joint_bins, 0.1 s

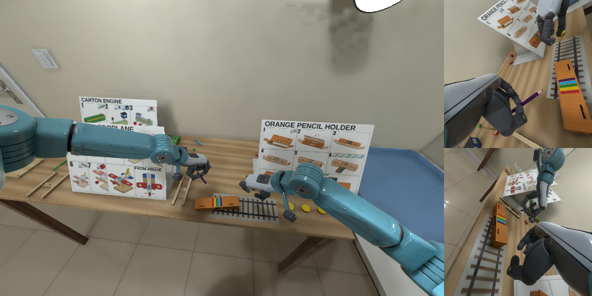R joints 43 39 -50 116 49 -61 -7, 466 -92 81, 18 2 -98, 47 88 10, 8, tips 18 31 107, 18 63 108, 6 44 75. L joints 105 34 -125 96 78 -23 25, 535 110 82, -3 -2 -100, -69 73 1, 0, tips 18 -37 106, 20 -53 108, 6 -45 63. Torso joints 286. Base. Head 3 41. Camera 161 4 569, 75 4 -66, 5 -100 0

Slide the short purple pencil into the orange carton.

128 128 128 128 128 128 128 21 128 128 128 128 128 128 128 128 128 110 124 152 109 161 110 69 0 128 128 128 128 128 128 128 128 128 128 128 128 128 128 128
